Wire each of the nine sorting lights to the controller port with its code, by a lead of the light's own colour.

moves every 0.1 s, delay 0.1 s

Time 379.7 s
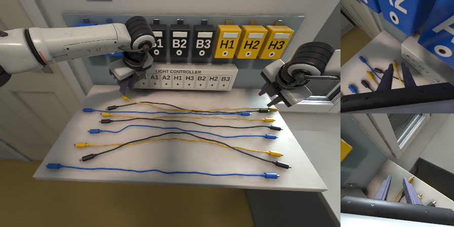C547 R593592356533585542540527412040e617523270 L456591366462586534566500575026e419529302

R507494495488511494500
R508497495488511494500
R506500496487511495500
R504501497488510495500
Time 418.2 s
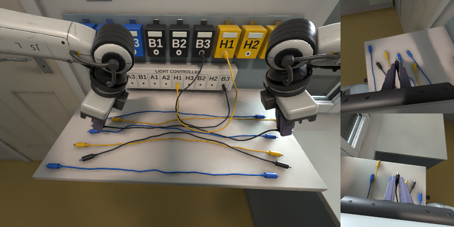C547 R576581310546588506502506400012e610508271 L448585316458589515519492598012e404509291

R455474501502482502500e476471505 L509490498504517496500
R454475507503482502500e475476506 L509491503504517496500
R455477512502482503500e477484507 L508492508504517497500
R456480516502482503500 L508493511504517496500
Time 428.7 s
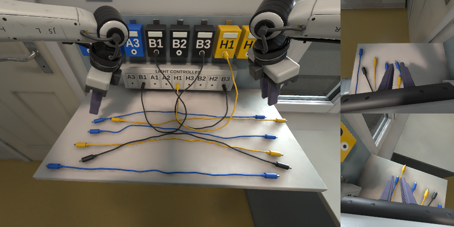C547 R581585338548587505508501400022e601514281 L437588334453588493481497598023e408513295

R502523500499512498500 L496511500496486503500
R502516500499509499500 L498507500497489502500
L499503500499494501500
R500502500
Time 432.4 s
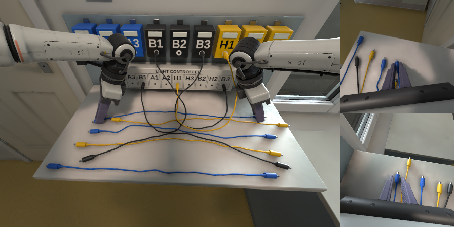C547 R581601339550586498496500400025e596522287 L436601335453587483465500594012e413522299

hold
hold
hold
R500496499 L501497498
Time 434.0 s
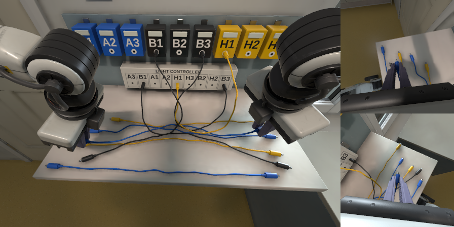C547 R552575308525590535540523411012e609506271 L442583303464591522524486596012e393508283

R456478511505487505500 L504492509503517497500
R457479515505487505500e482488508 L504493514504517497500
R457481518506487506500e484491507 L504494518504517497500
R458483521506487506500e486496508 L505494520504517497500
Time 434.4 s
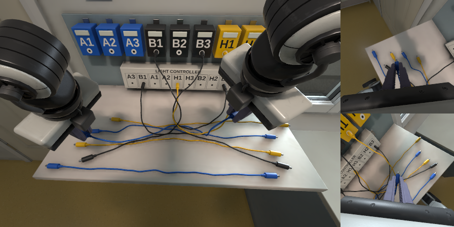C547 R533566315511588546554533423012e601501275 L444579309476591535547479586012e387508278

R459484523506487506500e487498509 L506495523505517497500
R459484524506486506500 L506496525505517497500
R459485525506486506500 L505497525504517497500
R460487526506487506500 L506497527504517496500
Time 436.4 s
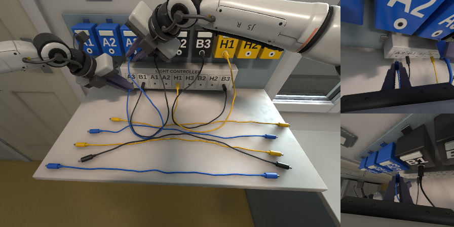C547 R468556366441561552571571497012e573523295 L460589367543577548588453496012e381529279

L500500500
hold
R500500501 L500500502
R500500504 L501500505e504497504
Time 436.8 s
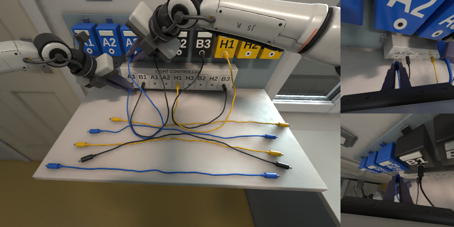C547 R468556367441561553571571497012e573523295 L460589367543577548588453496012e382529280

R500500506499499500500 L501500507499501500500e505497505
R500500506 L501500507
R500500507 L500500507
R500500510 L500500510
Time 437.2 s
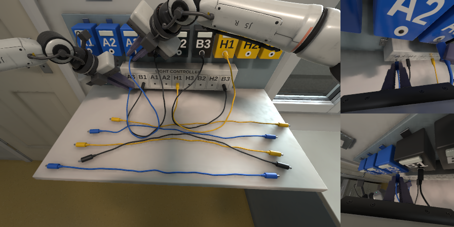C547 R468556369441562551571570497012e571524296 L461589371543577546588453496012e384529282

R501500515501501500500 L501500515502499500500
R501501523503503501500 L501501521504498499500
R500501522504503501500 L501501521504498499500
R500501519
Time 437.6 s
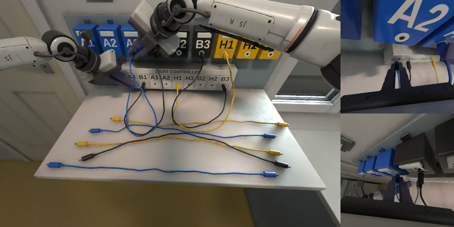C546 R468557373442562552571570496012e569525298 L461590374543577547589454496012e386530286

L501501519
hold
hold
hold
hold
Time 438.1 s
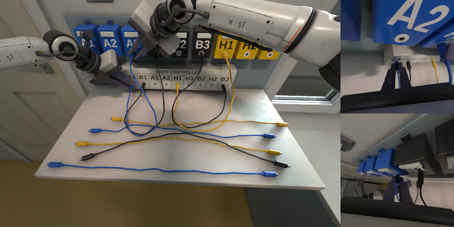C546 R468557373441563552571570496012e569525298 L461590374543578546589454496012e386530286

hold
R500501517 L501500518
R500501514 L500500515
R500501513502502501500 L500500513
L500500513503499499500
R500501513
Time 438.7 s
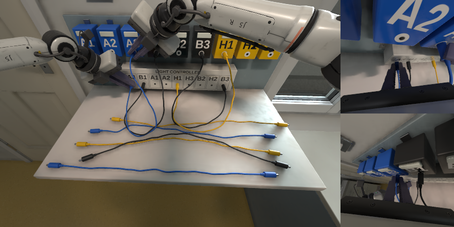C547 R468556372441562552571570496012e569524297 L461590373543577547588454496012e385529285

hold
hold
R500500506501500501500 L500500506502499499500
R500500500 L500500500
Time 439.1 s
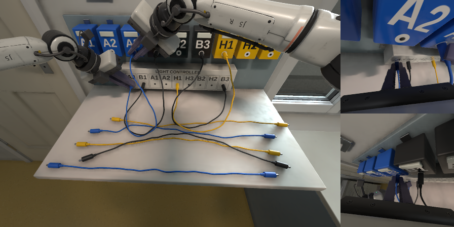C547 R468556372441562551571570496012e570524296 L461590373543577547588453496012e385529284

R500500499501500501500 L500500499501500500500
hold
hold
hold
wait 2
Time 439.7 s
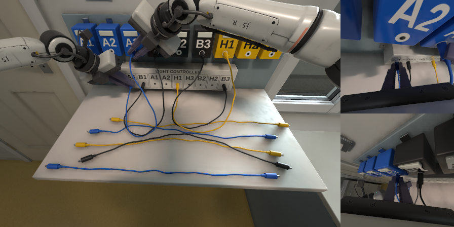C547 R468556371441561552571571497012e571524295 L461589372543577547588453496012e385529282

R500500498 L500500498
hold
hold
R500500498499500500511 L500500498500500500511
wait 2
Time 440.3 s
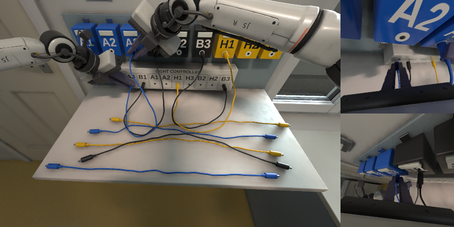C547 R468556371440561552570571497012e571524295 L461589372543577548588453496013e384529282

hold
hold
R500500500
R503497498 L499498499
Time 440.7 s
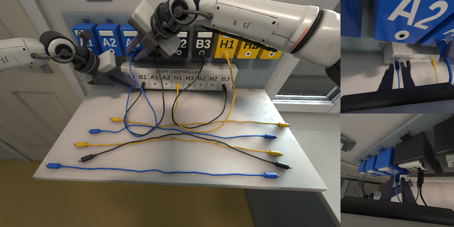C547 R468556371440562552570571497023e571524295 L461589372543577548588453496023e384529282

R509490492 L497496498
R521485486500502499500 L496492495499498500500
R535483480498505498500 L494489493499496501500
R544485479496509497500 L493487492498492503500
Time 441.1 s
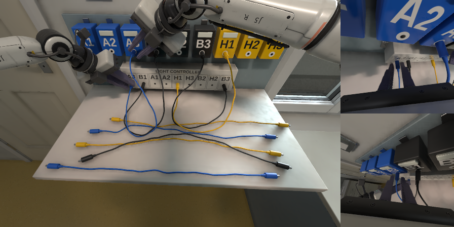C547 R477551365443563553571570493023e580520292 L459586370541577548589454499023e383528280

R549491480494513495500 L493487491497488504500
R551497482493516494500e525479483 L494487491497487504500e503482499
R552499483492517494500e522480483 L493488490497486504500
R552500484492517494500 L493489488496486504500
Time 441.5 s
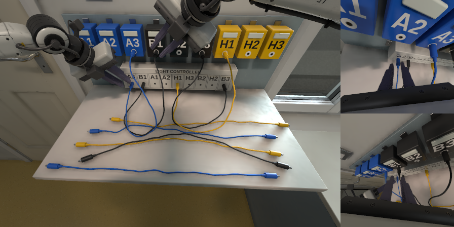C547 R496548358458570558572564474023e592511285 L456581366529581551590458515023e383520279

R552501485492516494500 L494490487496486504500
R553502485492516494500 L496492486496486505500
R553502485492517494500 L497495484497485505500
R553502485493517494500 L498497483497485504500
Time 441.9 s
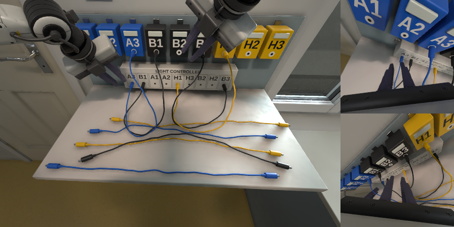C547 R522548350481580557566553447023e601507278 L454577359510585551586467539023e387515281

R552503485492517494500e514491485 L498498483496486504500
R552503485492517494500 L499500483496486504500
R553504485492517493500 L500501483497486504500
R553505486493516494500 L500503483497486504500
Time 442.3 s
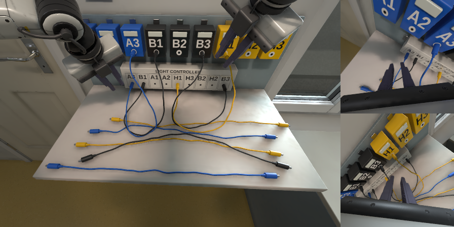C547 R545550343502587549554541426023e607505272 L453577352494588547577474559023e392511284

R552506486493516494500 L500503483496486504500
R552508486492517494500 L501504483496486505500
R551509486493517494500e509499489 L501504483496486505500
R551512486493517494500 L501505483496486504500
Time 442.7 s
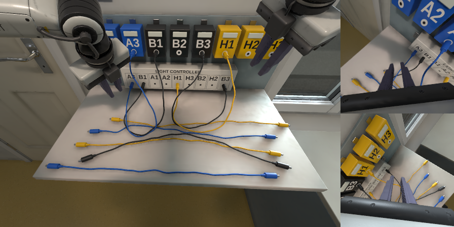C547 R568553337520591537536528411023e613505266 L453578344478589539564482575023e400507288

R550515486493516494500 L500506484497486504500
R547522487493516494500 L500508485497486504500
R543530489493517494500 L499510486496486504500e519498509
R534537492493517494500 L498513489496486504500e519500509
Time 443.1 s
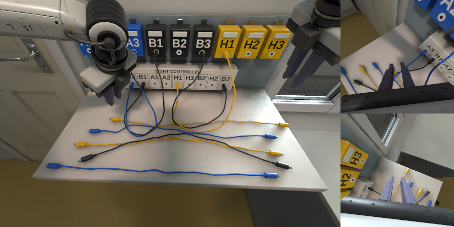C547 R589563331535591520515516402023e617509264 L453581337465589529547490588023e408506292

R524545495493516494500 L497515493497486504500
R515547497493516494500 L497516496497486504500
R509544499493516494500 L496514499497486504500
R505536500494515494500 L497511500497487504500
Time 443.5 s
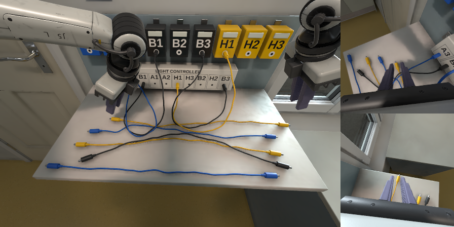C547 R596580329545589502494506400023e613516272 L452587335456588517529496596023e416509296

R502527500495512496500 L498508500497489503500
R501516500497508498500 L499505499498493502500
R501506500499503499500 L500502500
hold
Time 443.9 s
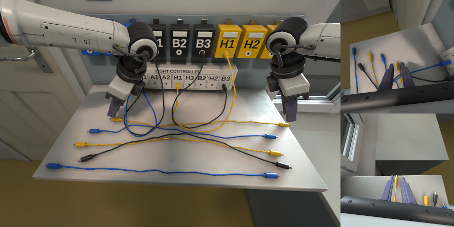C547 R597590329549587489478500403023e609520277 L451590335451587508516500599023e420511298

hold
hold
hold
hold
R500500501 L499500502
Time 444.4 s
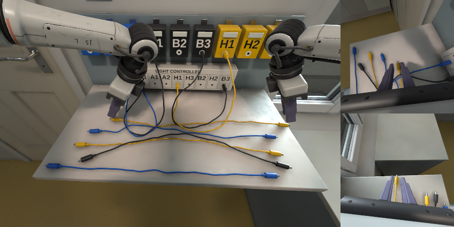C547 R597590329549587489478500402023e609520277 L451590335451587508516500599023e420511298

hold
hold
hold
R499509499500497500500e500499500 L500509500500496500500
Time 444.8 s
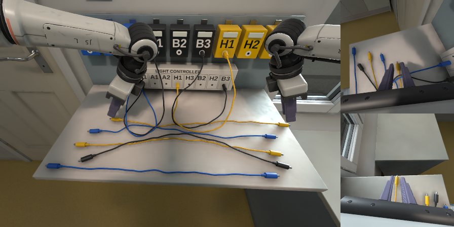C547 R597591330549587490479500402023e609520277 L451591336451587508515500599023e420511298

R499517499500494500500 L500517501500493500500
R500520500 L501520501
R500519500 L501519501
R500514500 L500514500
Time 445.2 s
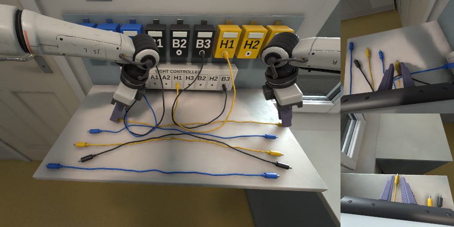C547 R597599329549587492483500401023e609522277 L451599336450587505510500600023e422516300

R500508500 L500509500
R500504500 L500504500
hold
hold
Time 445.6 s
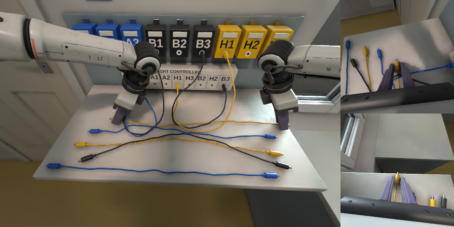C547 R597600329549587492483500401023e609523278 L451600336450587505510500600023e422517301

R500500500500500500477 L500501500500500500477
hold
hold
hold
hold
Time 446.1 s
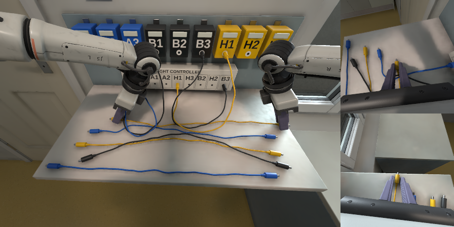C547 R597600329549587492483500401013e609523278 L451600336450586505510500600012e422517301

hold
R499496498500499500500 L500496498
R498487495 L501487494500501499500
R496478484500496500500 L503479484500503499500
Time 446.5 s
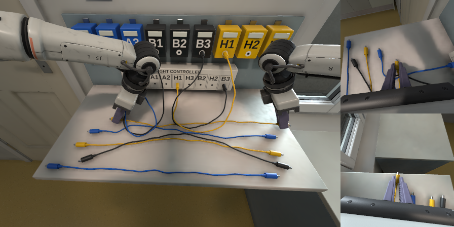C547 R597597327550587493485500401012e610522277 L452597334451587506511500599012e421515300

R492475469500492501500 L505475469501506499500
R490478458501489501500 L507477457501510499500
R489485452501487501500 L509483451501513499500e489481489
R488489454500485501500 L514485453501514499500e498481491
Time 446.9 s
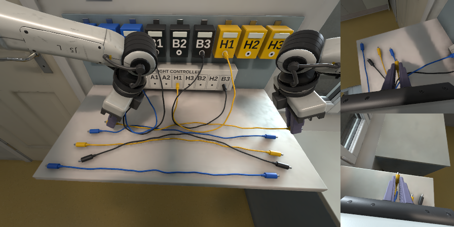C547 R593589312549587503501503400012e619518265 L455589318454587515525497597012e415507296

R487490461500484501500 L522481459500514498500e507481493
R488489471500484501500 L530476470500514498500
R489488484500484501500 L537472482501514498500
R489486497500485501500 L541470493501514498500
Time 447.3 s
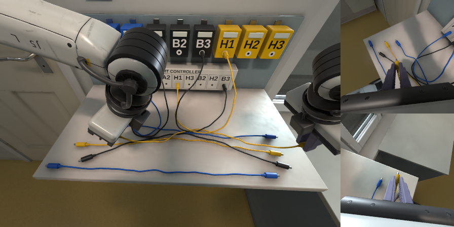C547 R587583299545588517528504404012e624517257 L469577304462588528548493588012e421499293

R489484508500485501500 L543471502501514498500
R487480517501484501500 L543473509501514498500
R486477523501484501500e497489500 L544476513502514498500
R486475527501484501500e495488501 L545478517502515498500
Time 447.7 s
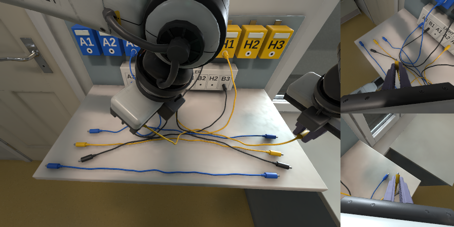C547 R581573307538588528550506414012e624513256 L488565308471589536565491575012e433494292

R485474531502484502500e495490502 L545479520502515498500
R484473535502484502500 L544481521502514497500
R484471537502484501500 L544483523502515497500
R484472538502483501500 L543487525502515497500
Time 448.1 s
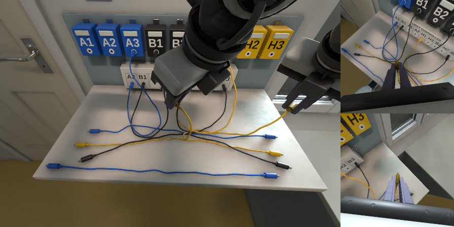C547 R574561322528588538570509429012e621509259 L508557318482589543580487559012e444494292

R485473539502483501500 L543490527503515497500
R486477540502484501500 L542496530503515498500
R487481540502484501500 L540503533502514498500
R489487537502484501500e493498508 L535513536502514497500
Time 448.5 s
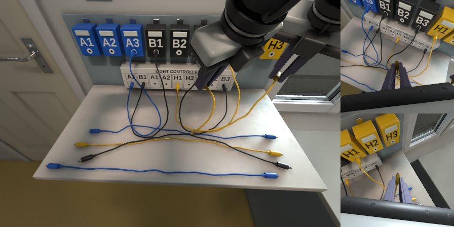C547 R568552339516588545585511448012e616507264 L526556331495588548590484540012e454498293

R492493533502484501500e496501506 L529522537503515497500
R494498530502484501500e499505504 L524529536503515497500
R496504526502484501500 L519535535502515497500
R498507523502484501500 L515538535502515497500
